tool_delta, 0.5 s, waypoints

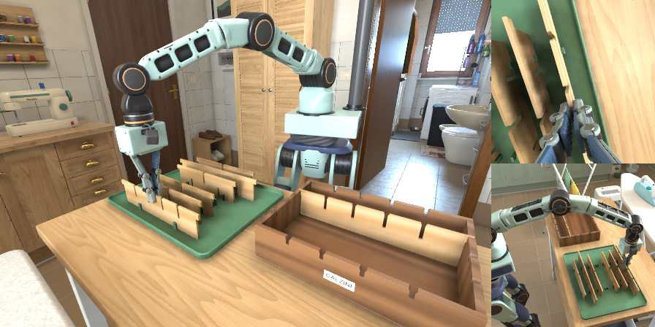R -247 289 559, 1 100 0, -61 0 -79, 4. Base. Camera 364, -1 36 93, 100 4 0

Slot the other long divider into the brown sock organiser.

R514497420500500500496 B500500500
